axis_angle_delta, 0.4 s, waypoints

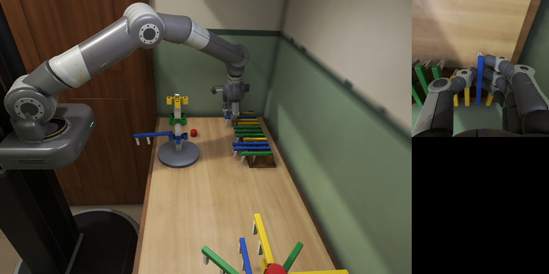R 720 308 82, 7 7 -99, -5 100 7, 8, tips 0 -17 176, 30 14 178, 0 14 178, -30 14 178. Base. Camera 514 -698 675, 7 81 -58, 100 -6 4

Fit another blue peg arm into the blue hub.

position: 0.0 -0.1 1.0; rotation: -0.59 0.78 -0.20 0.1; gripper: 0.0; thumb: 0.0 1.3 -0.6; index: 0.0 -0.7 -0.3; middle: 0.0 -0.8 -0.3; ring: 0.0 -0.7 -0.3
base: 0.0 0.0 0.0
